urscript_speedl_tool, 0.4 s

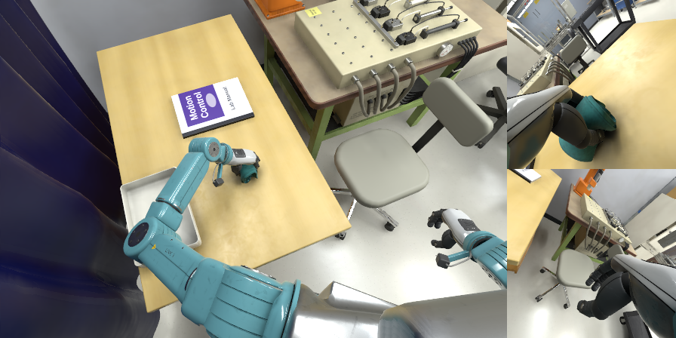R 440 728 179, 0 100 0, 19 0 98, 31, tips 15 24 124, 21 70 125, 4 70 125. L -53 848 424, 0 100 0, -91 0 -41, 24, tips 15 -28 124, 21 -67 125, 4 -67 125. Base. Camera 1616, -3 89 45, 100 3 0

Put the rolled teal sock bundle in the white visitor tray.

speedl(in_tool([0.000, 0.000, 0.000, 0.00, 0.00, 0.00]), a=5) # right
rq_move(172) # right
set_thumb([0.000, 0.000, 0.000]) # right
set_index([0.000, 0.000, 0.000]) # right
set_middle([0.000, 0.000, 0.000]) # right
speedl(in_tool([0.000, 0.000, -0.006, 0.00, 0.00, 0.00]), a=5) # left
rq_move(236) # left
set_thumb([0.000, 0.000, 0.000]) # left
set_index([0.000, 0.000, 0.000]) # left
set_middle([0.000, 0.000, 0.000]) # left
set_base([0.000, 0.000, 0.000])
